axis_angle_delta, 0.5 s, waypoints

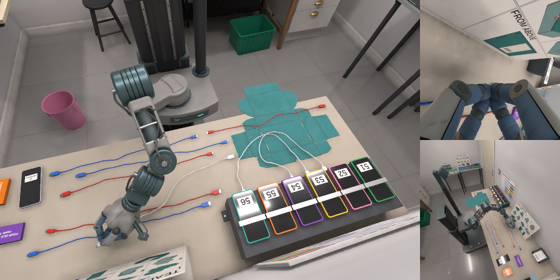R 605 -339 894, 30 -71 -64, -47 -70 55, 0, tips 0 -8 158, 9 0 158, 0 8 158, -10 0 158. Base. Camera 779 -64 1668, -47 17 -86, 29 96 2

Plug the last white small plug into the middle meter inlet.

position: 0.3 2.4 3.3; rotation: 0.00 0.00 1.00 33.3; thumb: 0.0 3.1 -2.3; index: -4.2 0.0 -3.7; middle: 0.0 -4.1 -3.5; ring: 4.2 0.0 -3.6
